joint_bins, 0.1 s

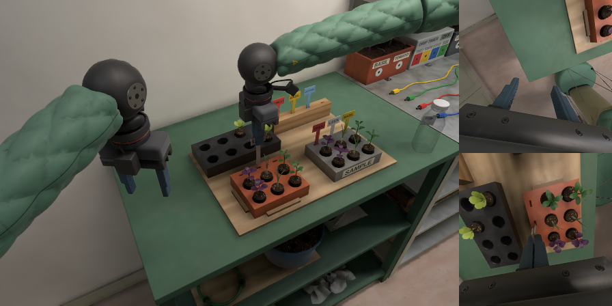R joints 114 17 -106 101 -69 78 -16, 698 107 152, 0 0 -100, -100 -8 0, 1. L joints 132 74 -112 125 110 -99 19, 566 402 237, 0 0 -100, -52 -86 0, 60. Torso joints 557. Camera 124 388 670, 71 -25 -66, -38 -92 -6

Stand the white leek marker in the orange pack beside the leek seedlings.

127 128 128 128 127 128 128 0 128 128 128 128 128 128 128 138 128
